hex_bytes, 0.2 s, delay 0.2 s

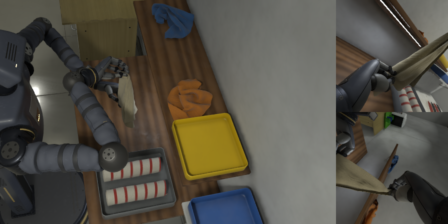R -32 1117 872, 93 37 5, -5 -2 100, 0, tips 14 50 123, 22 55 127, 4 54 125, -12 46 119, -27 49 110. L -49 1370 907, 42 17 -89, -90 2 -43, 0, tips 16 -52 120, 28 -53 125, 4 -51 123, -12 -49 122, -27 -51 109. Base. Camera 2424, 10 84 54, 99 -12 0

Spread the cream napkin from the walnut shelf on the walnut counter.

8377E47F282C8BF891FFF80080080080080080080080080080080080080080080080C8117607377FB885FED800800800800800800800800800800800800800800800800800800
